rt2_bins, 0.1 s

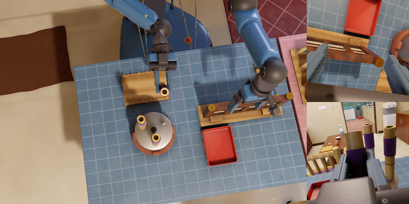R 450 -252 295, 90 -44 2, -44 -90 2, 30. L 632 -31 266, 16 -28 -95, -29 -93 22, 94. Camera 697 -427 1485, -18 10 -98, 47 88 0

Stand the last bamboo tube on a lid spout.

0 136 124 133 122 115 127 252 128 128 128 128 128 128 0
